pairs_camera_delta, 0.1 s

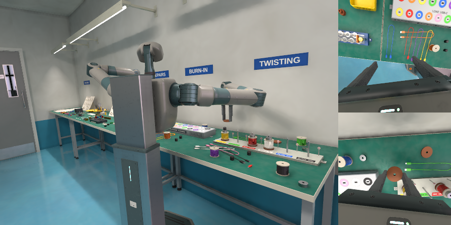R 454 55 1518, 7 98 17, 51 11 -85, 55. L -275 -82 1720, 7 99 16, 84 3 -53, 128. Base. Camera 456, -6 -99 -16

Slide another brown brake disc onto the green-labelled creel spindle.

R: position x=+3 y=+10 z=-70 rotation rx=-0.5 ry=+0.0 rz=+0.4 grip=-10 | L: position x=+0 y=+0 z=+0 rotation rx=+0.0 ry=+0.0 rz=+0.1 | base forward=+0 left=+0 turn_left=+0.0
